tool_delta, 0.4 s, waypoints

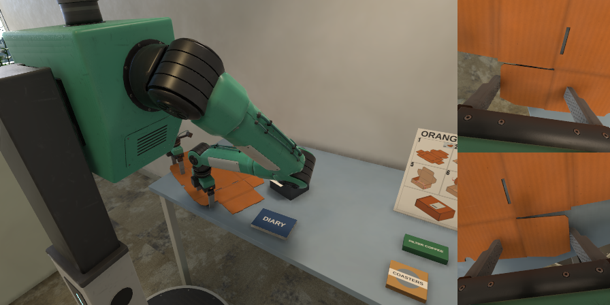R -155 690 884, -6 99 12, 51 13 -85, 104. L -306 699 1138, 0 100 -2, 50 -2 -87, 101. Base. Camera 712, -4 49 87, 100 8 0

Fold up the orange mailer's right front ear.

R501460464503500500499 L500502509503500500496 B500500500
